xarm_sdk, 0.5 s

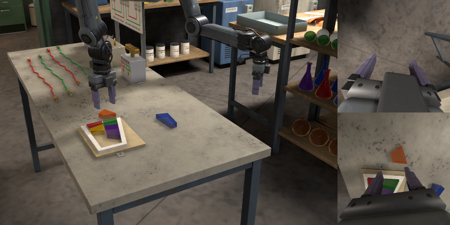R 9 -463 79, 0 0 -100, 44 90 0, 59. L 506 59 11, 0 0 -100, 0 -100 0, 94. Base. Camera 727 -1632 674, -33 84 -43, 93 36 -1
right.set_servo_cartesian([9.3, -462.5, 79.1, 179.9, 0.0, 153.9])
right.set_gripper_position(537)
left.set_servo_cartesian([505.7, 59.3, 10.6, -180.0, 0.0, 0.0])
left.set_gripper_position(850)
base.move(0.0, 0.0, 0.0)

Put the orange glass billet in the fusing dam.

right.set_servo_cartesian([-19.7, -426.4, 52.5, 180.0, 0.1, 162.8])
left.set_servo_cartesian([505.7, 59.4, 10.4, -180.0, 0.0, 0.0])
base.move(-0.1, 0.0, 0.0)
